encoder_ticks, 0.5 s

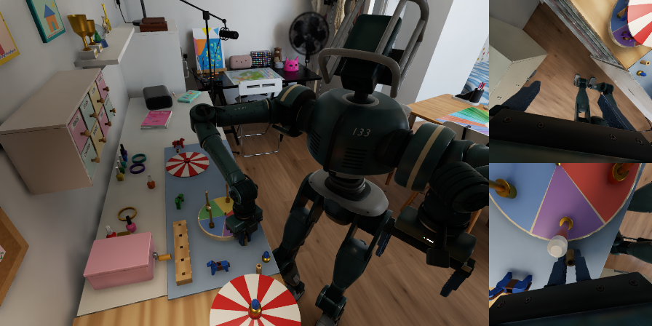R joints 92 33 -112 111 -96 70 -6, 394 -114 31, -1 -1 -100, -99 11 1, 16. L joints -16 120 30 122 -60 85 -138, 344 303 268, 0 0 -100, 0 -100 0, 110. Torso joints 418. Base. Camera 795 296 744, -57 -58 -58, -71 70 -1
3095,2428,773,3308,961,2848,1980,16,1866,3411,2395,3435,1370,3010,484,110,418,0,0,2048

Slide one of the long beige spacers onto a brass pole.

3143,2441,790,3329,1009,2876,1971,0,1864,3410,2393,3437,1367,3007,485,110,420,0,0,2048
